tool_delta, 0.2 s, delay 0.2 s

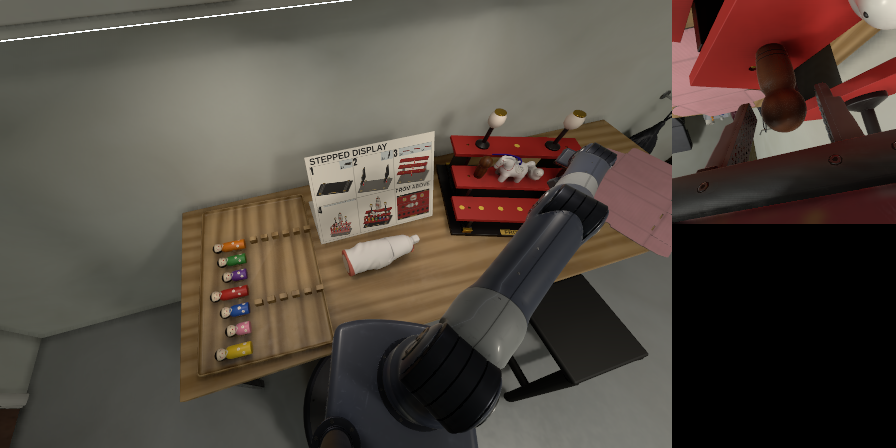R 768 645 640, 50 67 56, -74 -1 67, 56. Base. Head 6 57. Camera 825, 0 84 54, 100 0 0

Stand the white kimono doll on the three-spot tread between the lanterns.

R500500461
